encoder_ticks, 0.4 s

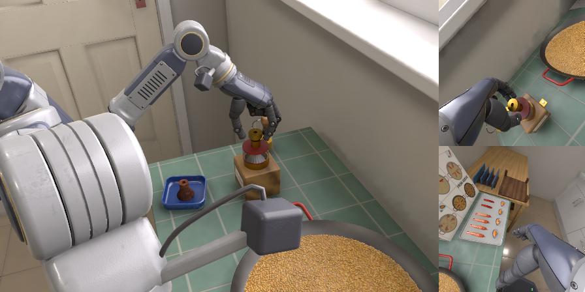R joints -54 83 65 108 -97 -87 44, 458 -257 279, 25 18 -95, -2 -98 -19, 96, tips 15 -12 123, 21 106 124, 4 106 125, -13 107 122, -28 104 102. L joints 40 37 -21 94 26 -93 -14, 535 349 155, 0 -1 -100, -100 7 0, 35, tips 15 -22 124, 24 -72 126, 6 -72 125, -10 -41 66, -22 -39 60. Torso joints 571. Base. Camera 481 -351 633, -3 81 -58, 100 -3 -8
1429,2990,2793,3272,940,1056,2550,96,15,-12,123,21,106,124,4,106,125,-13,107,122,-28,104,102,2507,2473,1814,3118,2349,991,1894,35,15,-22,124,24,-72,126,6,-72,125,-10,-41,66,-22,-39,60,571,0,0,2048

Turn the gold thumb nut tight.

1429,2990,2793,3271,940,1056,2550,96,15,-12,123,21,106,124,4,106,125,-13,107,122,-28,104,102,2354,2464,1793,3140,1937,901,2455,35,16,-22,124,23,-73,125,6,-72,125,-10,-41,65,-21,-39,60,571,0,0,2048
